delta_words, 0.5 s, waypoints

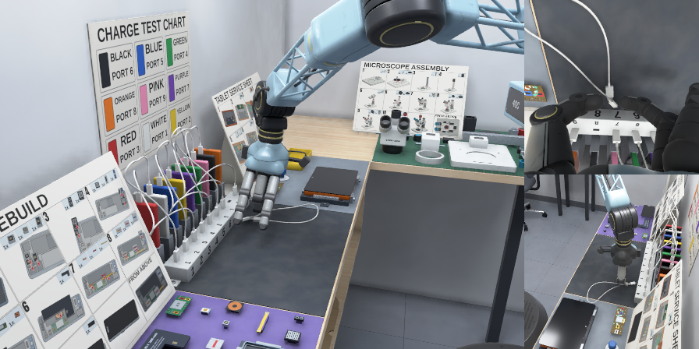R 4 532 1156, -10 99 -1, -22 -4 -97, 25, tips 0 -25 158, 30 125 157, 0 23 160, -30 125 157. Base. Camera 574, 0 36 93, 100 -1 0

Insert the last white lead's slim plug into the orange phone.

R right 1 down 8 near 1 tipaway 1 ccw 1 tipright 3 close 1t500500500i500500500m500500500r500501499 B500500500
